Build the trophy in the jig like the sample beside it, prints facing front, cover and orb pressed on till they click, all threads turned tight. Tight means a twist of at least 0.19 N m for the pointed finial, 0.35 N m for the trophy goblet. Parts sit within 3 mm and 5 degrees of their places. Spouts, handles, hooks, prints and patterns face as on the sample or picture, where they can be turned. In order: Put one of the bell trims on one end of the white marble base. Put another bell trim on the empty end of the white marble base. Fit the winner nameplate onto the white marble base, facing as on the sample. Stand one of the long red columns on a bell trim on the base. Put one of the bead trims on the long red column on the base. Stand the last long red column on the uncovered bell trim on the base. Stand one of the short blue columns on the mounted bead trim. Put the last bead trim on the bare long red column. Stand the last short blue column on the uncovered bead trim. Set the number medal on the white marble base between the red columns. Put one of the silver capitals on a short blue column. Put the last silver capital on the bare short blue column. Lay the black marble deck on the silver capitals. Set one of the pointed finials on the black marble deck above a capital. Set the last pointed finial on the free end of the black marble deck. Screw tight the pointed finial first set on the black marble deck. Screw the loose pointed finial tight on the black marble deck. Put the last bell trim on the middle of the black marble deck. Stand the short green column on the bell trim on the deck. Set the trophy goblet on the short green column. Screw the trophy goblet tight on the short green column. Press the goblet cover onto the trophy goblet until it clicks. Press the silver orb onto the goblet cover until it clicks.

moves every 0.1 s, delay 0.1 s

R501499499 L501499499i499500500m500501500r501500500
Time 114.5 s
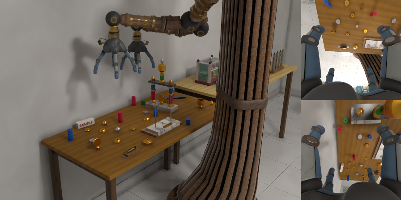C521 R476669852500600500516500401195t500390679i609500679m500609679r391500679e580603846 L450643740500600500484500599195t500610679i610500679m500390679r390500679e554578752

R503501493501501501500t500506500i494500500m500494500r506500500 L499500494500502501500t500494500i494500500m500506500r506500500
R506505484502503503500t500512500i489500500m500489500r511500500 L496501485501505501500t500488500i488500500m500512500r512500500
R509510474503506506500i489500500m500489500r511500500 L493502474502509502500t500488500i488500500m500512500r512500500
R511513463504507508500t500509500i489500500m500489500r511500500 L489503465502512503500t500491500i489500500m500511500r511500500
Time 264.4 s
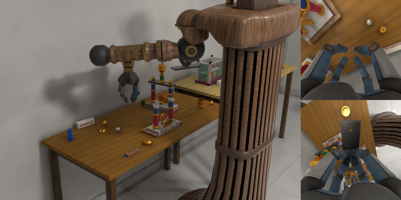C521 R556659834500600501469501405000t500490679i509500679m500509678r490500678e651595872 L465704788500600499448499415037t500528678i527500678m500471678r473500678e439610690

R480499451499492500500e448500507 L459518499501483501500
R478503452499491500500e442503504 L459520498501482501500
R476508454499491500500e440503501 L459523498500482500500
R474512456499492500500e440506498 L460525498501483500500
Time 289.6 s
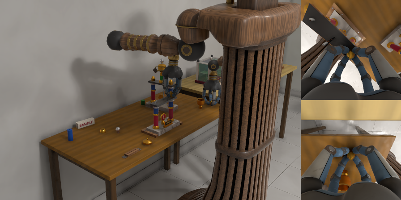C521 R609745876500600500508500400024t500479679i521500679m499522679r478500679e695621848 L531695790494600493431501572022t500520680i522501679m501479679r480499678e455600733

L500499498497547497500i488501494m500510495r508500497
L500499498497547497500e503494504
Rm501495498r505500498 L500499498497546497500
L500499498497546497500t500492496i489501494
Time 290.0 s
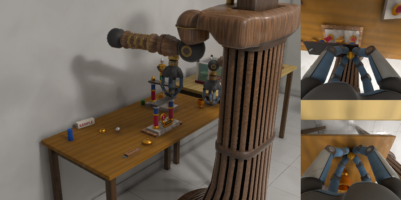C521 R609744876500600500508500400024t500479679i521500679m499522679r478500679e695622848 L531695790494600493496507600022t500520680i521500679m500478679r479499678e455597734

L500499498497541497500t500496498i495501498m501505498r504500498e501496502
L500499498498533498500t500501500i501500500m501500500r500500499
L500499498499511500500t500501500m500499500r499500500
L500499498501482502500t500502500i502500500m500498500r499500500
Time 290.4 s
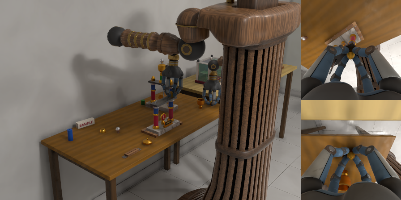C521 R609745876500600500508500400023t500479679i521499679m500522679r478500679e695621848 L531695790494600493548509587024t500521680i522500679m500477680r478500678e456595734

L500500499502463503500t500502500i502500500m500498500r498500500e500504501
L500500499503455503500t500503500i504500500m500497500r497500500
L500499499503453503500t500506499i505500499m500496499r495500500e499504500
L500499499503453503500t500504499i503500499m500497499
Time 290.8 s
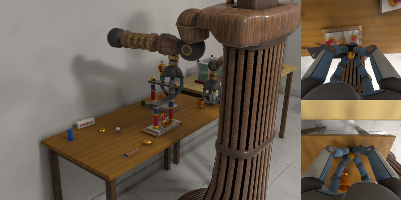C521 R609745876500600500508500400023t500479679i522499679m500522679r478500679e695621848 L531695790494600493494507600030t500524680i525500679m500475679r476500678e456597734

L500499499503452504500r498500500
L500499498503452504500e502505502
L500500498503453504500
L500500499503453503500e500505500
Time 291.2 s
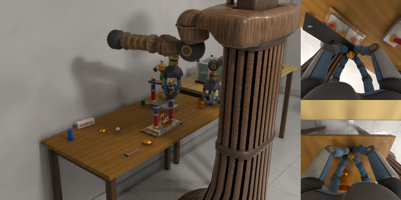C521 R609745876500600500508500400023t500479679i522499679m500522679r478500679e695621848 L530695790494600493429501570035t500528679i527500678m500473679r473500678e455599733

Ri495501497m499495497r504499498 L500499499503452503500
L500498499503452504500t500499500
L500499498503453504500
L501500498503453503500e500507499
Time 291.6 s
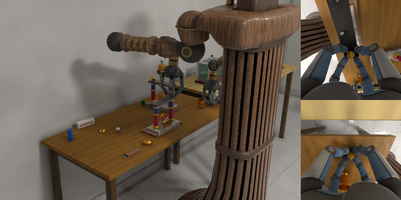C521 R609745876500600500508500400023t500479679i521500679m500522679r478500679e695622848 L530695790494600493400494505035t500527679i527500678m500472679r473500678e455601733

L500500499503452503500
L500500499503452504500
L500500498503453504500e501509500
L500499499503453504500
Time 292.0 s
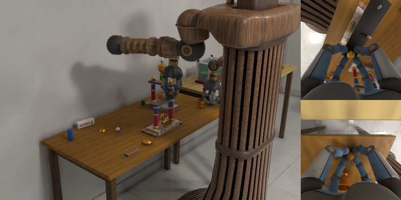C521 R609745876500600500508500400023t500479679i521500679m500522679r478500679e695621848 L530695790494600492423490437034t500527679i527500678m500472679r473500678e455606732

L500500499503453503500e500508499
L501500498504453503500
L500499498504452504500e501510499
L500499499503452503500
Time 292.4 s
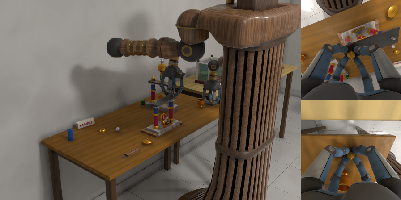C521 R609745876500600500508500400023t500479679i521500679m500522679r478500679e695621848 L531695790494600493485492401034t500527679i527500678m500472679r473500678e454609731

L500499499503453503500e501510499
L500500498503453504500
L500499498503452504500e501510499
L500499499503452503500
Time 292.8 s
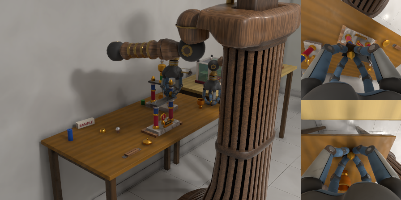C521 R609745876500600500508500400023t500479679i521500679m500522679r478500679e695621848 L531695790494600493555497416034t500527679i527500678m500472679r473500678e455614730

L500499499503453503500e501511498
L500500498503453503500
L500500499504454504500t500496500i497500500m500503500r503500500e502511499
Ri496500499m500495498r504500498 L501500499503457504500t500495500i496500500m500504500r504500500
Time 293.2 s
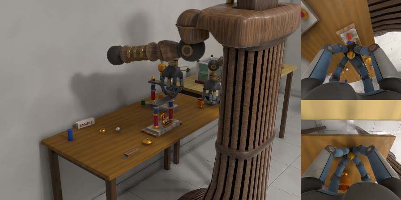C521 R609745876500600500508500400023t500479679i521500679m500522679r478500679e695621848 L530695790494600492597504474034t500527679i527500678m500472679r473500678e455619729

L501499498502464503500t500495500i496500500m500504500r504500500
L500499498502480501500t500495500i495500500m500505500r504500500
Lt500495500i496500500m500505500r504500500e500499501
Lt500499500i495500500m500505500r505500500
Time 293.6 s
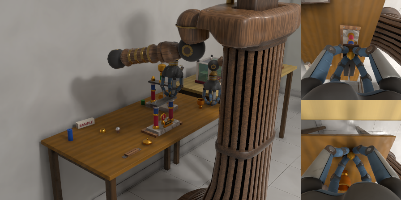C521 R609745876500600500508500400024t500479679i522500679m500522679r478500679e695621848 L531695790494600493598507517025t500521679i523500679m500477679r477500679e455624728

Lt500498499i499500499m500502499r501500499
L500500499499506500500t500494497i494500497m500506497r505500497
L500500499498521499500t500491495i490500494m500510494r510500494e500492504
L500500499498535498500m500511494
